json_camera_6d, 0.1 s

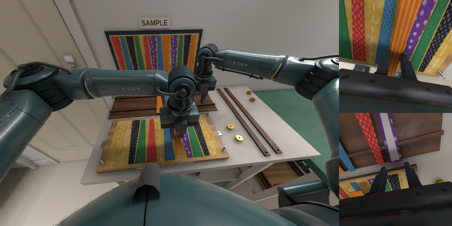R 131 -55 540, 0 71 71, 99 -7 7, 39. L 28 79 406, 0 71 71, 99 -8 8, 24. Base. Head -8 45. Camera 414, 0 -71 -71
{"right": {"position": [0.131, -0.055, 0.540], "rotation": [-0.104, -0.705, 0.701, 0.995, -0.073, 0.075], "gripper": 0.039}, "left": {"position": [0.028, 0.079, 0.406], "rotation": [-0.110, -0.704, 0.702, 0.994, -0.078, 0.077], "gripper": 0.024}, "base": [0.000, 0.000, 0.000], "head": [-0.140, 0.784]}

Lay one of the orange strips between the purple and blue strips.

{"right": {"position": [0.131, -0.051, 0.551], "rotation": [-0.104, -0.705, 0.701, 0.995, -0.073, 0.075], "gripper": 0.039}, "left": {"position": [0.027, 0.083, 0.412], "rotation": [-0.109, -0.704, 0.702, 0.994, -0.078, 0.077], "gripper": 0.020}, "base": [0.000, 0.000, 0.000], "head": [-0.140, 0.784]}
